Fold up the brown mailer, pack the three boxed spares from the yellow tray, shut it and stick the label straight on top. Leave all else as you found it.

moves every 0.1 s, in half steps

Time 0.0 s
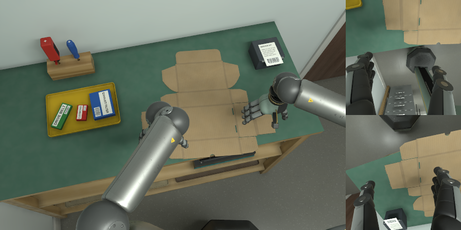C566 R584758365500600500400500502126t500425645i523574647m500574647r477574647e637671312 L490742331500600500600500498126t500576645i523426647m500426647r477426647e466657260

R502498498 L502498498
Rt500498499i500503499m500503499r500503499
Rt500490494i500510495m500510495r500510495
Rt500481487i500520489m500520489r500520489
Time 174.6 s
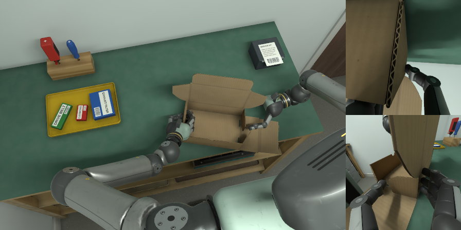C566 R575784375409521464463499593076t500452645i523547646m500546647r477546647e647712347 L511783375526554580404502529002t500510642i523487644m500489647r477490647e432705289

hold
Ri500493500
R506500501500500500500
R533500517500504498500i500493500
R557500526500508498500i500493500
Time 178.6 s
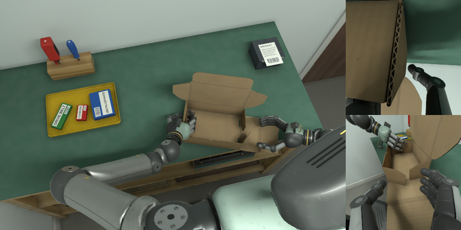C566 R587780356409534522523500597076t500452645i523545647m500546647r477546647e688710288 L511783375525556579404502529022t500520644i523476646m500480646r477481647e431704289

Li500495501
Lm500501500
hold
Li500501500
L500496498
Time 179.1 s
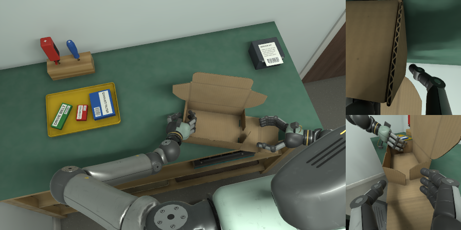C566 R587780356409534522523500597076t500452645i523545647m500546647r477546647e688710288 L511783375525556579404502529024t500522645i523472647m500480647r477480647e431704289

L500474498i500502500
L500450498i500503500e484472500
L500440498i500504500
L502444498498500498500t500503500i500501500m500497500r500497500
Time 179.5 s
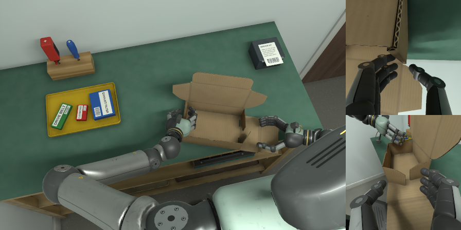C566 R587780356408534522523500597076t500452645i523545647m500546647r477546647e688710288 L511773375525556579404502529024t500522645i523475647m500480647r477480647e428699289

L510462498491500493500t500506500i500496500m500494500r500494500
L516480498482502489500t500509500i500492500m500491500r500491500
L520486497480502487500t500511500i500490500m500489500r500489500
L518488497478502487500t500512500i500489500m500489500r500489500
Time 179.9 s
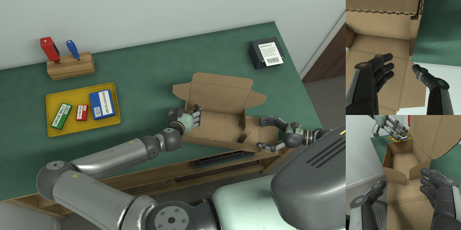C566 R587780356409534522523500597076t500452645i523545647m500546647r477546647e688710288 L514768374530563571405513529043t500531645i523467647m500470647r477470647e426694290

L519488495478502485500t500513500i500489500m500488500r500488500
L519486495478502485500t500513500i500488500m500488500r500488500
L519488495478502487500t500513500i500488500m500488500r500488500
L518488497478500487500t500513500i500488500m500488500r500488500
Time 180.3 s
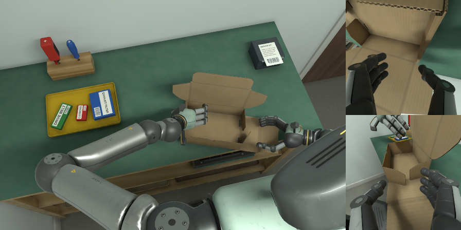C566 R587780356408534522523500597076t500452645i523545647m500546647r477546647e688710288 L519766373538571560407527526072t500545645i523453647m500455647r477455647e427690294

L518488497478500485500t500512500i500488500m500489500r500489500e508478527
L517488495476502486500t500512500i500489500m500489500r500489500
L517486495478502487500t500513499i500489499m500489499r500489499
L517488495478502487500t500512499i500489499m500488499r500488499
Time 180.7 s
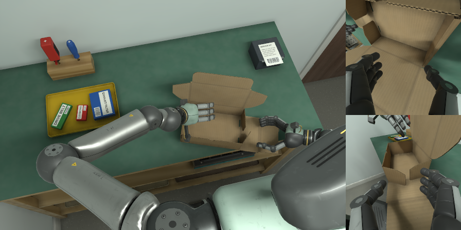C566 R587780356409534522523500597076t500452645i523545647m500546647r477546647e688710288 L522764373545575549411539522096t500557645i523441647m500444647r477444647e428686299

R500498498 L520488497478502487500t500512500i500488500m500488500r500488500
L520488497478502487500t500513500i500489500m500490500r500488500
L518488497478502487500t500507501m500492500
L517488495478502487500t500505501m500495500r500496500
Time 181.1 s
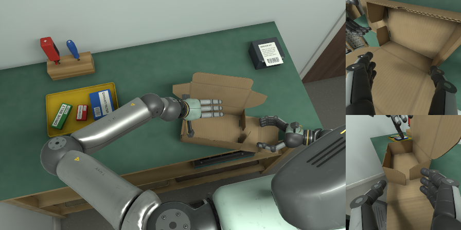C566 R587780356408534522523500597076t500452645i523545647m500546647r477546647e688710288 L527761372553578533416552514125t500571645i523426647m500428647r477428646e430684303

L517488495478500485500t500504500
R499500496500502502500t500502500i500498500m500498500r500498500 L517490495479500485500i500501500
R500504484503514508500t500505500i500495500m500495500r500495500 L517488495480502487500
R502510471508526513500t500509500i500492500m500492500r500492500 L518488497478502487500
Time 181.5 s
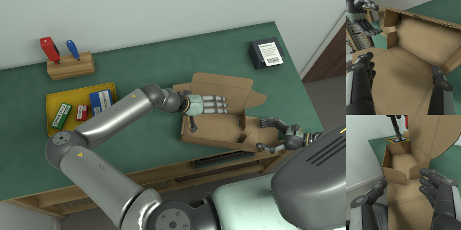C566 R587781354409530528529499596071t500454645i523543647m500543647r477543647e688710285 L531759371561576520422562505126t500575645i523427647m500427647r477427647e433684307

R504514463508532515500t500511500i500490500m500490500r500490500 L519492495479500485500
R504516463508534515500t500503500i500498500m500498500r500498500 L519502495481498483500
R503514467510534515500t500513498i500493499m500493499r500493499 L518526501487492482500
R503516467510534515500t500502500i500498500m500498500r500498500 L519552505491488479500
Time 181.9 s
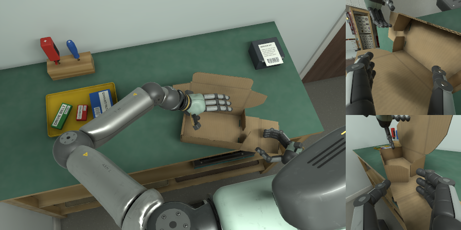C566 R588784347416517552552497585053t500464645i523535646m500536646r477535646e682716266 L536763371571570513431572493126t500575645i523427647m500427647r477427647e435688308

R501514467508532515500i500499500m500499500r500499500 L515574504495486481500e514554488
R500516464509532517500t500510498i500494499m500494499r500494499 L510582502500488484500e516554487
R501514453508528513500t500501500i500499500m500499500r500499500 L506558499500494490500
R501514439505522509500t500505500i500497500m500497500r500497500 L502528498
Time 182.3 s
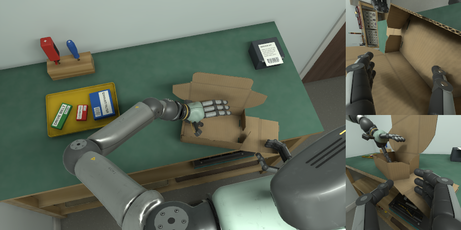C566 R588787338429506570570499572046t500468644i523532646m500533646r477532646e671721249 L538776372577562517439578488126t500575645i523427647m500427647r477427647e439698306

R500518423503512506500t500496501i500501501m500501501r500501501 L500514498
R500528419e485494470 L499514496
R498554436i500501500r500501500e479514493 L500514498
R497576456500500502500e465534507 L500514500
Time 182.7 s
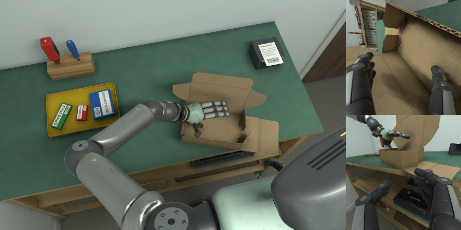C566 R588794324431504572572500569050t500466645i523533647m500533647r477533647e665721242 L538778372576562517439578488126t500574646i523427647m500427647r477427647e440700306

R498552484 L502514500
R499518496500500500500 Lt500502499
Lt500503498
Lt500504498
R500498502 Lt500505497
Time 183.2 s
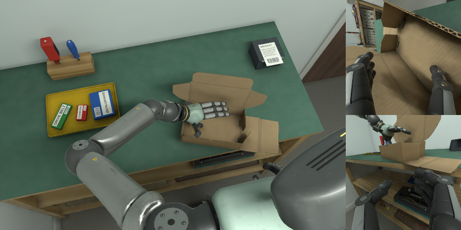C566 R588801322431503572572500569050t500465645i523533647m500533647r477533647e661725243 L538779372575564517437577487126t500572646i523427647m500427647r477427647e440699307

L504510499501500496500t500506497
R502498502
R502496502 Lt500507498
Lt500507498
hold
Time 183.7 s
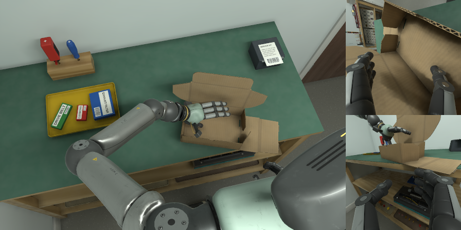C566 R588801322431503572572500569050t500465645i523533647m500533647r477533647e662724243 L538779372575564517437577487126t500573646i523427647m500427647r477427647e440699307

Lt500507497
Lt500508497
R502480512
R503446534
R502430554 Lt500508496
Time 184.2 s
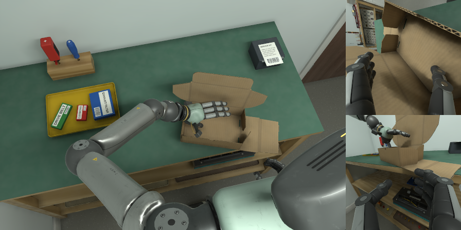C566 R589795326431503572573500569050t500465645i523533647m500533647r477533647e664722243 L538779372575564517437577487126t500573646i523427647m500427647r477427647e440699307

R498438565 Lt500509496
R496458578
R493482588 Lt500509496
R487496589
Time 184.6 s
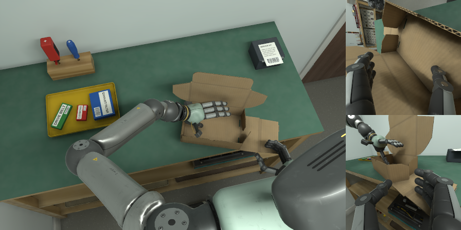C566 R588786342431503572572500569050t500465645i523533647m500533647r477533647e667723248 L538779372575564517438577487126t500574645i523427647m500427647r477427647e440699307

R479500576
R471500561
R464500542 Lt500509496
R458500531e482524525
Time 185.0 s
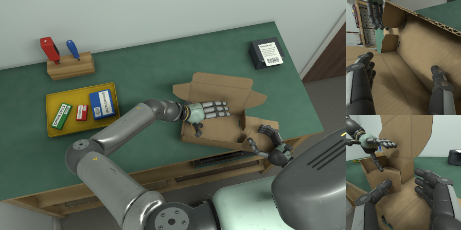C566 R583786356431503572572500569050t500465645i523533647m500533647r477533647e663730256 L538779372575564517437577487126t500574645i523427647m500427647r477427647e440699307

R453498525 Lt500510495
R483498505
R534498471
R562500442
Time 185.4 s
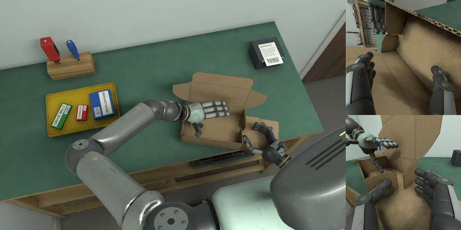C566 R579786357431503573573500569050t500465645i523533647m500533647r477533647e662731256 L538779372575564517438577487126t500574645i523427647m500427647r477427647e440700307

R555502425
R536504416 L500512498502498498500t500510495
R516506405 L498512500501492496500
R504512406 L496512501501488496500t500510496
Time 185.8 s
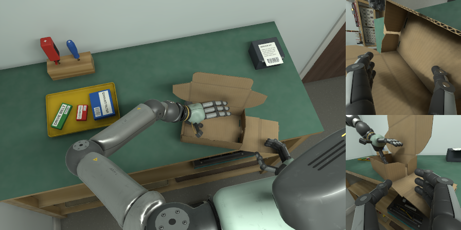C566 R588787339431503572572500569050t500465645i523533647m500533647r477533647e667722246 L539779373575564519438577485126t500575644i523427647m500427647r477427647e440700306

R502522411 L496512501501486496500
R501544427 L496512503502486498500
R497570454 L494514503502486498500
R494564477 L494514501500488498500
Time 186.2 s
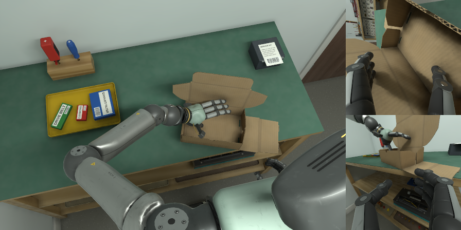C566 R588797323431503573573500569050t500465645i523533647m500533647r477533647e663722241 L538778373572563527440577480126t500575645i523427647m500427647r477427647e438702303

R497532492
hold
R500500500
Lt500511494
hold
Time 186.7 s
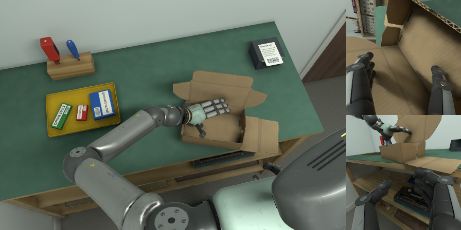C566 R588801322431503572572500569050t500465645i523533647m500533647r477533647e661725242 L538779374572564529440577478126t500574646i523427647m500427647r477427647e438702303

hold
R500500498
hold
L498512498502500498500
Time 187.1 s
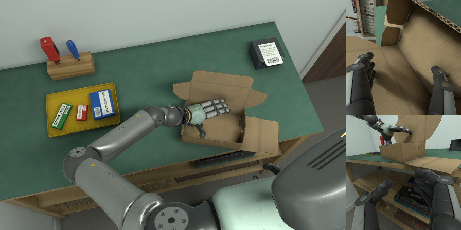C566 R588801321431503572572500569050t500465645i523533647m500533647r477533647e661724242 L538779374572563529441577478126t500575645i523427647m500427647r477427647e438702303

hold
hold
R500522516
R503544534
R505540546
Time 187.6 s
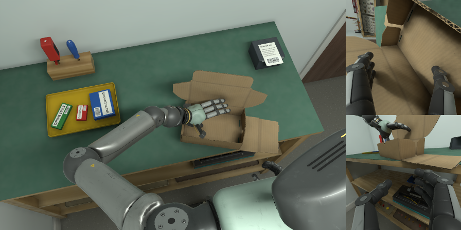C566 R588806325431503572573500569050t500465645i523533647m500533647r477533647e659728246 L538779374572563529441577478126t500575645i523427647m500427647r477427647e438702303

R506524552
R509512561
R509500561
R504466540e526488510
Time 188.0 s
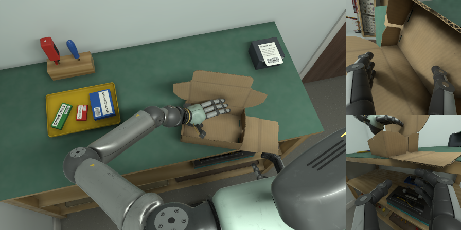C566 R590809338431503572572500569050t500465645i523533647m500533647r477533647e657733253 L538779374572563529441577478126t500575645i523427647m500427647r477427647e438702303

R500434512502498498500
R498432500508494489500
R498446502513490482500
R499462504517488479500
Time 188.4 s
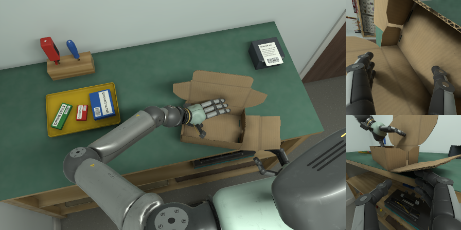C566 R590796340428505569569491572050t500465645i523533647m500533647r477533647e667725252 L538779374572563529441577478126t500575645i523427647m500427647r477427647e438702303

R499472506521486477500
R499480508522484474500
R500484510522484474500 Lt500510496
R502486510521484477500
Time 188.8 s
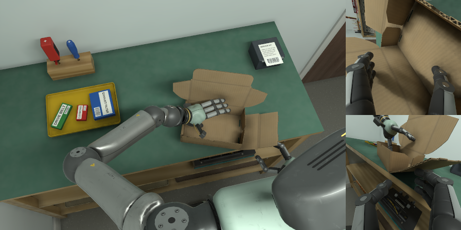C566 R590792341423508563558470576050t500465645i523533646m500533647r477533647e675721259 L538779374572564529441577478126t500575645i523427647m500427647r477427647e438702303

R502488510520484475500
R500486510520484475500 L495514497
R500486510520486475500i500501501
R500486510520486475500i500502501
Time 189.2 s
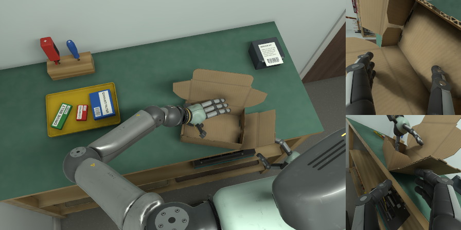C566 R590789343417515554539446575050t500465645i523532646m500533647r477533647e682716266 L538778374572564529441577478126t500575646i523427647m500427647r477427647e438702303

R498484512520484475500 Lt500510494
R498482514520484475500
R498484514520484475500
R496484515520484475500
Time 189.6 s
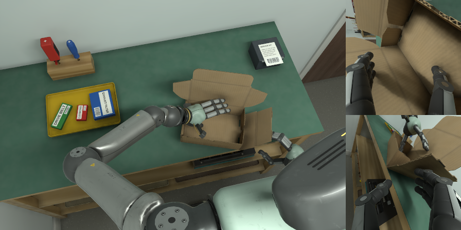C566 R590786346415523547519430568050t500465645i523532647m500533647r477533647e687711274 L538779374572564529440577478126t500575645i523427647m500427647r477427647e438702303

R496482515522484474500 Lt500510495
R496482515520486475500i500503500
R494480515520486475500
R493480517520484475500
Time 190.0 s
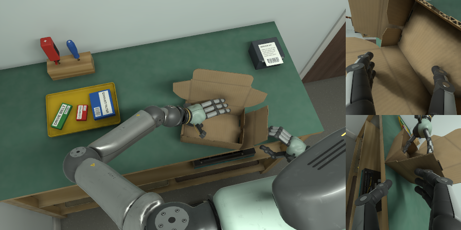C566 R590782350415533541496418557050t500465645i523533647m500533647r477533647e691705282 L538779374572564529440577477126t500575644i523427647m500427647r477427647e438702303

R490480516520484475500
R491478518520486475500
R489478518520486475500
R487478518520484475500 Lt500509496
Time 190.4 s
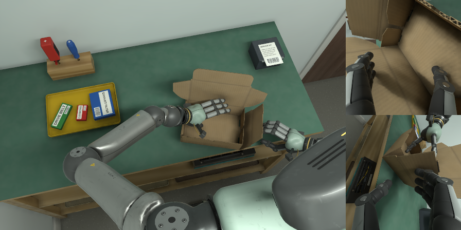C566 R588778354418543537474413541050t500465645i523533647m500533647r477533647e694700289 L538779374572564529440577478126t500575644i523427647m500427647r477427647e438702303

R486478516520484475500
R484478517520486475500
R483478519520486475500
R479476519520484475500
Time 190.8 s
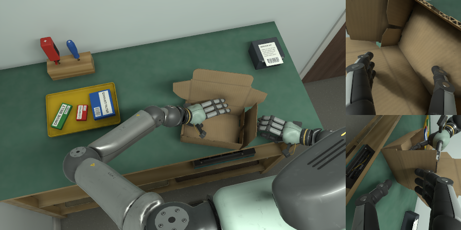C566 R585774358423552536453415523050t500465645i523533647m500533647r477533647e694697294 L538779374572564529440577478126t500575645i523427647m500427647r477427647e438702303

R476478518518486475500t500502500i500499500m500498500r500498500
R468486513511490482500t500505500i500495500m500495500r500495500
R461496510504492489500t500506499i500497500m500497499r500497500
R461504508499494492500t500516496i500492498m500492498r500492498
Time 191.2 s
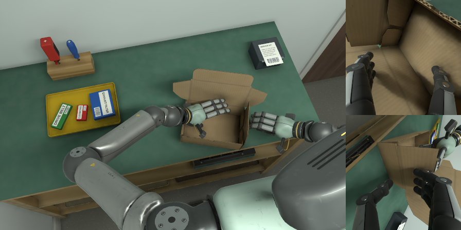C566 R579771361427560534440421511044t500469645i523530647m500530647r477530647e691702298 L538779374572564529440577478126t500575645i523427647m500427647r477427647e438702303

R463508508497492492500t500525492i500487497m500486497r500487497 Lt500509496
R471510507493488495500t500528489i500485496m500484496r500484496
R477512506490486500500t500519493i500489499m500487498r500488498
R481514505490486502500t500506500m500493500r500493500
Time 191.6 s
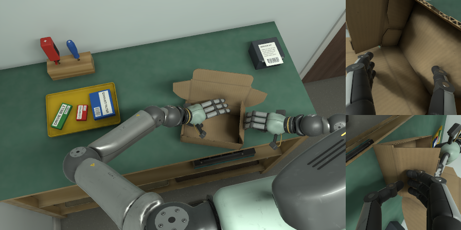C566 R573773363427563525437423509002t500495636i523513642m500515643r477515643e686709303 L538779374572564529440577478126t500575645i523427647m500427647r477427647e438702303

R482516503490488503500t500481509i500510505m500508504r500508504
R488520502495494507500i500514506m500510503
R490520500499498508500t500486506i500512506m500507503r500505502
R494520499501500506500t500489504i500511505m500502501
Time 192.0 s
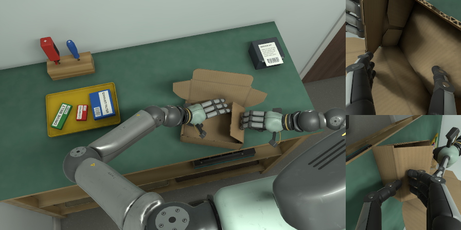C566 R571775363422560518440420508014t500489640i523518645m500521646r477521647e684711305 L538779374571564529440577478126t500575645i523427647m500427647r477427647e438702303

R492522499501502504500t500486505m500499500 Lt500508497
R492524499501502504500t500483507i500508504
R492526499500502502500t500488507i500503503m500498500r500498500 Li500497499
R492528499500502500500t500489506i500501501m500499500r500499500
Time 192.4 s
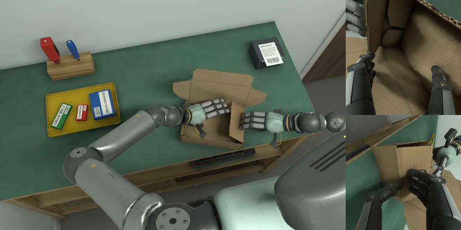C566 R572776363419556518444417507010t500492639i523521647m500520647r477520647e684712304 L538779374571564529440577477126t500574646i523430648m500427647r477427647e438702302

R492528499500502500500t500495504i500495499m500496499r500496499 Li500495498
R490530500t500500502i500490498m500492498r500492498 Lt500510495i500494498
R490532500500504498500t500504500i500486497m500489497r500490497 Li500493497
R492534499t500506499i500483496m500486496r500491497 Li500491497
